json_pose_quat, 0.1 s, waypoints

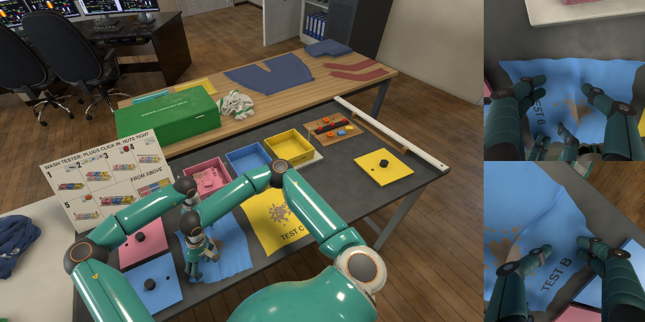R 373 117 19, -7 10 -99, -58 81 12, 36, tips 0 -27 145, 12 26 147, -12 26 147. L 507 73 39, 0 -1 -100, -16 -99 0, 54, tips 0 35 146, 12 -35 147, -12 -37 147. Base. Camera -13 68 850, 66 -24 -71, -42 -90 -9
{"right": {"position": [0.373, 0.117, 0.019], "rotation": [0.020, 0.305, -0.950, -0.059], "gripper": 0.036, "thumb": [0.000, -0.027, 0.145], "index": [0.012, 0.026, 0.147], "middle": [-0.012, 0.026, 0.147]}, "left": {"position": [0.507, 0.073, 0.039], "rotation": [0.003, 0.997, -0.082, 0.001], "gripper": 0.054, "thumb": [0.000, 0.035, 0.146], "index": [0.012, -0.035, 0.147], "middle": [-0.012, -0.037, 0.147]}, "base": [0.000, 0.000, 0.000]}

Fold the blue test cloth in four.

{"right": {"position": [0.372, 0.118, 0.015], "rotation": [0.020, 0.303, -0.951, -0.056], "gripper": 0.048, "thumb": [0.000, -0.037, 0.146], "index": [0.012, 0.028, 0.147], "middle": [-0.012, 0.030, 0.147]}, "left": {"position": [0.508, 0.070, 0.039], "rotation": [0.003, 0.997, -0.074, 0.001], "gripper": 0.048, "thumb": [0.000, 0.032, 0.146], "index": [0.012, -0.032, 0.147], "middle": [-0.012, -0.034, 0.147]}}
